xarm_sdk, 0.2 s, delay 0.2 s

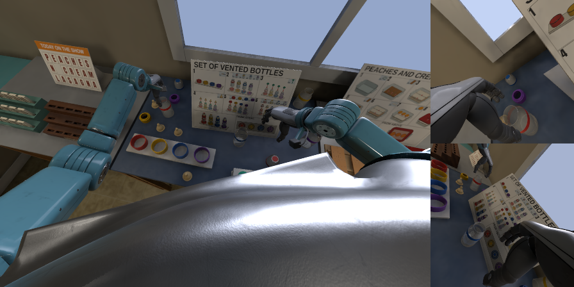R 311 -290 168, 0 0 -100, 98 21 0, 74, tips 15 2 125, 21 91 126, 4 91 125. L 613 105 133, 0 0 -100, -98 20 0, 73, tips 15 -3 125, 21 -91 126, 4 -91 125. Base. Camera 96 -15 644, 41 -10 -91, -25 -97 0
right.set_servo_cartesian([311.2, -289.7, 168.3, -179.9, -0.2, 101.9])
right.set_gripper_position(651)
right.move_thumb(15.2, 2.3, 124.8)
right.move_index(21.1, 90.7, 125.9)
right.move_middle(4.1, 91.1, 125.3)
left.set_servo_cartesian([612.9, 104.6, 133.0, 180.0, -0.1, -101.6])
left.set_gripper_position(647)
left.move_thumb(15.3, -2.9, 124.8)
left.move_index(21.1, -90.8, 125.7)
left.move_middle(4.2, -91.1, 125.3)
base.move(0.0, 0.0, 0.0)

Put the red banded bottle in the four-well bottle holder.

right.move_thumb(15.3, 2.1, 124.7)
right.move_index(21.1, 90.9, 125.9)
right.move_middle(4.1, 91.8, 125.3)
left.set_servo_cartesian([613.0, 104.2, 121.8, 180.1, -0.1, -101.6])
left.set_gripper_position(649)
left.move_thumb(15.4, -2.6, 124.8)
left.move_index(21.0, -91.0, 125.7)
left.move_middle(4.2, -91.3, 125.3)
